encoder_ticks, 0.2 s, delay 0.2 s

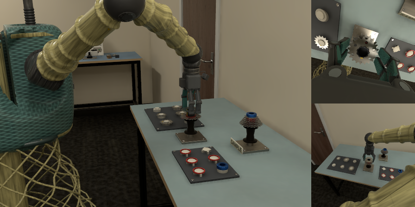R joints 152 55 17 119 -68 -63 50, 608 -399 139, 0 1 -100, -22 -98 -1, 79. Torso joints 616. Base. Camera -95 -1578 564, 40 87 -28, 91 -42 -3
3773,2676,2246,3404,1272,1334,2619,79,616,0,0,2048

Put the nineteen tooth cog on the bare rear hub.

3774,2679,2243,3406,1270,1336,2619,69,616,0,0,2048
